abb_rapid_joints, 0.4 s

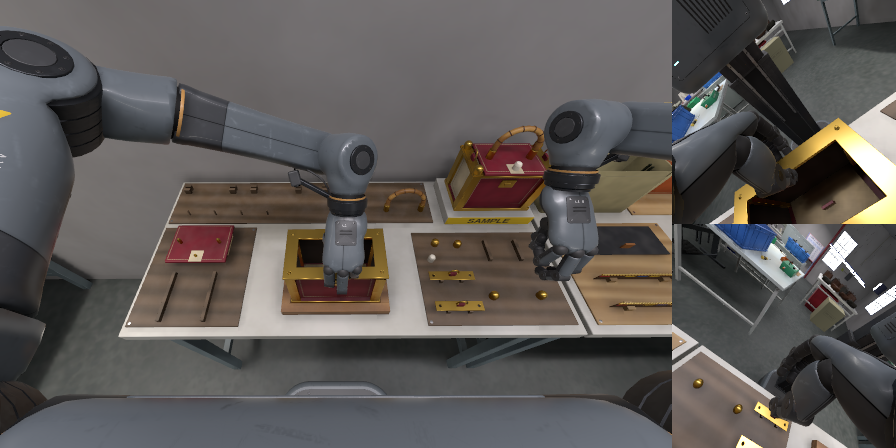R joints 104 95 -126 104 -64 96 16, 356 -370 968, 1 0 -100, -100 -1 -1, 32, tips 17 22 123, 26 71 125, 6 71 124, -13 40 67. L joints 94 37 -107 95 -46 76 57, 348 1 919, 1 2 -100, 100 -1 1, 18, tips 17 -28 123, 25 -63 125, 6 -63 124, -14 -43 56. Torso joints 661. Base. Head 0 55. Camera 122 0 1405, 57 0 -82, 0 -100 0
T_ROB_R: MoveAbsJ [103.7,94.6,-126.2,104.0,-64.2,95.8,15.5], vmax, fine, tool0;
T_ROB_R: g_MoveTo 32.0;
T_ROB_R: Set_thumb [16.8,22.4,123.0];
T_ROB_R: Set_index [25.7,70.8,124.5];
T_ROB_R: Set_middle [5.6,71.0,124.0];
T_ROB_R: Set_ring [-13.1,40.1,66.7];
T_ROB_L: MoveAbsJ [94.4,37.2,-106.6,94.8,-46.2,75.6,57.2], vmax, fine, tool0;
T_ROB_L: g_MoveTo 18.2;
T_ROB_L: Set_thumb [17.3,-28.3,123.4];
T_ROB_L: Set_index [24.9,-62.9,125.1];
T_ROB_L: Set_middle [5.6,-63.1,123.9];
T_ROB_L: Set_ring [-13.6,-43.0,56.0];
Set_torso [661.2];
Set_base [0.0,0.0,0.0];
Set_head [0.0,55.0];

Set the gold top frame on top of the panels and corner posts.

T_ROB_R: g_MoveTo 32.3;
T_ROB_R: Set_thumb [16.9,22.5,123.0];
T_ROB_R: Set_index [25.3,70.5,124.5];
T_ROB_R: Set_middle [5.6,71.1,124.0];
T_ROB_R: Set_ring [-13.1,40.1,66.8];
T_ROB_L: MoveAbsJ [93.7,36.8,-107.0,94.4,-46.8,75.0,57.0], vmax, fine, tool0;
T_ROB_L: g_MoveTo 3.7;
T_ROB_L: Set_thumb [20.6,-54.5,114.3];
T_ROB_L: Set_index [23.9,-47.9,120.1];
T_ROB_L: Set_middle [5.6,-52.7,119.6];
T_ROB_L: Set_ring [-13.4,-42.6,56.4];
Set_head [0.1,55.0];
